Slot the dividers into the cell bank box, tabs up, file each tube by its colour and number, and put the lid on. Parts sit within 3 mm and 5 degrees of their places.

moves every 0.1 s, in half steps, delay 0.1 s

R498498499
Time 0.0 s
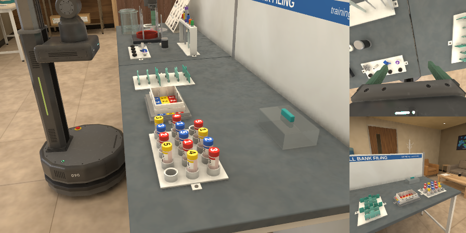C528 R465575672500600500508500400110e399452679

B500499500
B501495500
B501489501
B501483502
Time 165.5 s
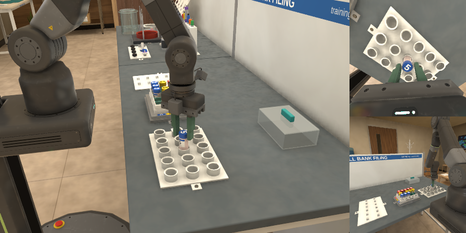C528 R504611431500600500584500445035e474466450

hold
hold
R499498502500500500486
hold
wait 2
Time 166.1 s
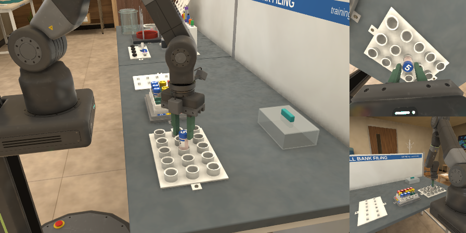C528 R504610432500600500584500445035e473466450

hold
hold
R498492499
R497478501
R497452501
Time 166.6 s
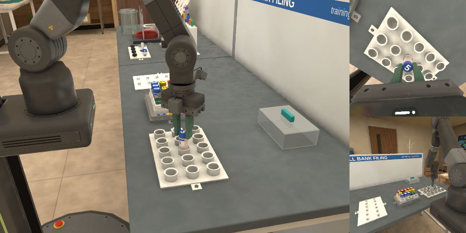C528 R504610432500600500584500445026e473466450

R497424501
R494408508
R489406524
R481422551
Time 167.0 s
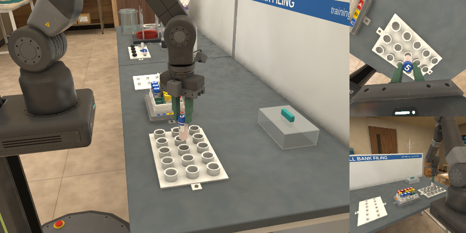C528 R503596432500600500584500445026e460457451

R471446579
R465470603
R460488616
R458498622
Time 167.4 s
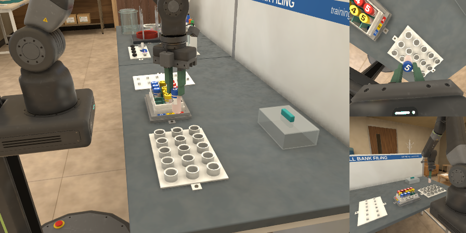C528 R498583448500600500584500445026e445449459

R456500621
R458500617
R461502610
R466502595
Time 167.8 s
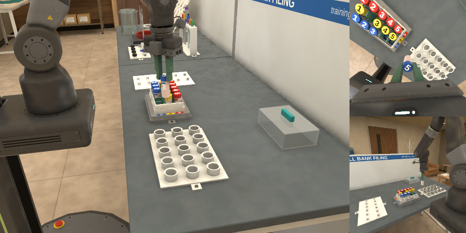C528 R489583474500600499584499445026e437447469

R474504574
R482512551
R490526531
R496530514
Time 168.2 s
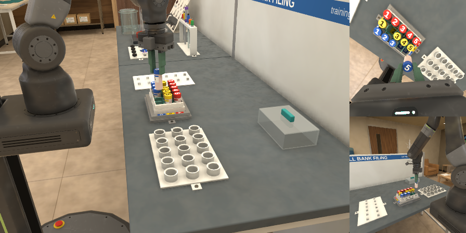C528 R483584490500600500584500445026e434448476

R500524504
R500512500
R498504499
hold
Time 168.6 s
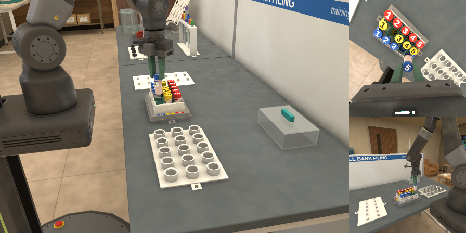C528 R483589492500600500584500445026e438450480

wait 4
R499500497
hold
hold
hold
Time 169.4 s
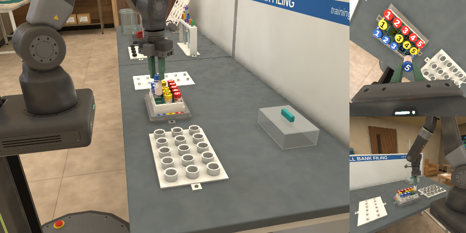C528 R482589492500600500584500445026e439450480

R500506500502500501500
R502518501
R503538499502500501500
R500552500
R498558499
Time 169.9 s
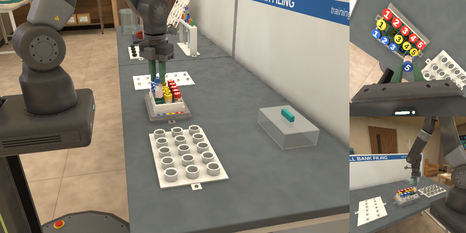C528 R483594492499600501584501445026e443452482

R498554499
R498544499
R498532499
R498520499
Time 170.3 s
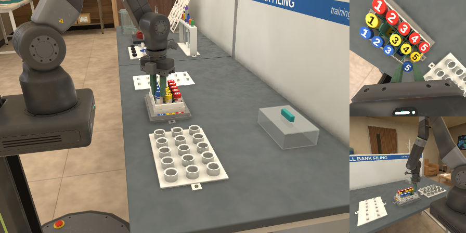C528 R483606492499600501584501445026e453459490

R499510497
hold
hold
R498504499500500500519
